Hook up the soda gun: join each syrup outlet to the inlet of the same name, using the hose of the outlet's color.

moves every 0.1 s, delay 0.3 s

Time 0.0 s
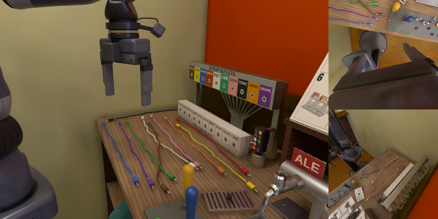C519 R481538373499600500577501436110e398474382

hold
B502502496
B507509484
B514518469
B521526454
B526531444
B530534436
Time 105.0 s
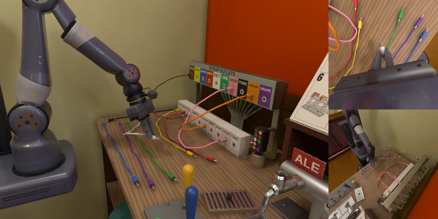C519 R490592444536593490473500404013e414476430

R533494531501470493500
R538494529501476494500
R544496530501482495500
R549500530501490497500
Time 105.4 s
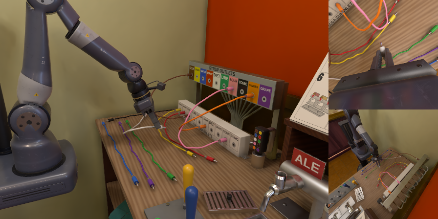C519 R499590460543590508519500402013e420478432

R552505529501496499500
R551516522
R547525512
R540530503
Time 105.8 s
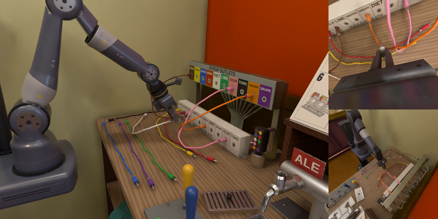C519 R520589473545587519540500408013e436485439

R531529498
R522519497
R515510499
R507503500
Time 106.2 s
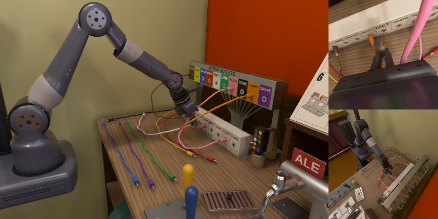C519 R539600478545587520540500409013e452497444

hold
R499500499
hold
hold
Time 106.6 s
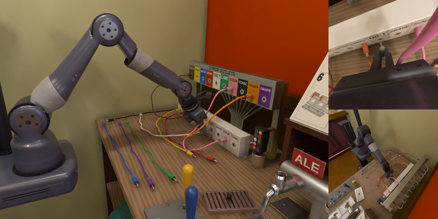C519 R545604478545587520540500408013e456500444

hold
R501499500
R502498501499500501500
R503498502
R505499502
R506499502
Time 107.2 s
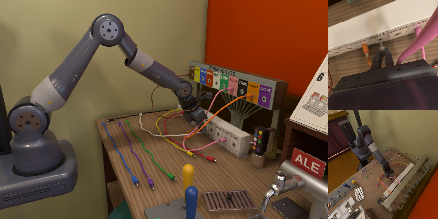C519 R545604478545587519540500408013e457501445

R508498503501500499500
R509499504
R511499505
R513499506501499498500
